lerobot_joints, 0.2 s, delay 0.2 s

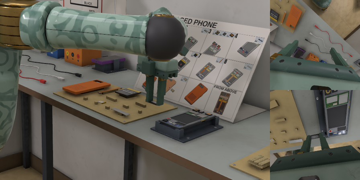R joints 102 67 -92 115 -124 105 16, 465 -316 69, 0 1 -100, 0 -100 -1, 29. L joints 149 44 -111 97 164 -121 114, 485 241 307, 0 -1 -100, -40 92 -1, 110. Torso joints 222. Camera -376 -1072 429, 68 68 -29, 71 -70 4
{"right_j1.pos": 102.4, "right_j2.pos": 66.5, "right_j3.pos": -92.0, "right_j4.pos": 115.4, "right_j5.pos": -124.3, "right_j6.pos": 105.3, "right_j7.pos": 15.7, "right_grip.pos": 27, "left_j1.pos": 148.7, "left_j2.pos": 44.4, "left_j3.pos": -111.3, "left_j4.pos": 97.2, "left_j5.pos": 164.0, "left_j6.pos": -121.0, "left_j7.pos": 114.2, "left_grip.pos": 100, "t1.pos": 222.3}

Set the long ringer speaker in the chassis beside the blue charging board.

{"right_j1.pos": 101.5, "right_j2.pos": 76.7, "right_j3.pos": -93.0, "right_j4.pos": 109.6, "right_j5.pos": -124.2, "right_j6.pos": 103.1, "right_j7.pos": 1.2, "right_grip.pos": 23, "left_j1.pos": 148.7, "left_j2.pos": 44.4, "left_j3.pos": -111.3, "left_j4.pos": 97.2, "left_j5.pos": 163.9, "left_j6.pos": -121.0, "left_j7.pos": 114.2, "left_grip.pos": 100, "t1.pos": 222.3}
